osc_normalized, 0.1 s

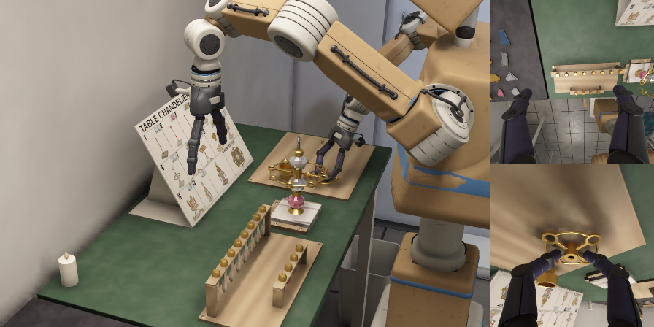R 369 -295 24, 31 33 -89, -72 69 0, 34, tips 0 -26 146, 0 25 147. L 461 276 334, 0 0 -100, 0 -100 0, 126, tips 0 75 146, 0 -74 147. Base. Camera -74 1383 934, 34 -82 -45, -93 -38 0

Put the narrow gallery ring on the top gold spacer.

[0.000, 0.000, 0.000, 0.000, 0.000, 0.000, 0.63, 0.000, 0.009, -0.003, 0.000, -0.013, -0.003, 0.000, 0.000, 0.000, 0.000, 0.000, 0.000, -1.00, 0.000, 0.000, 0.000, 0.000, 0.000, 0.000, 0.000, 0.000, 0.000]
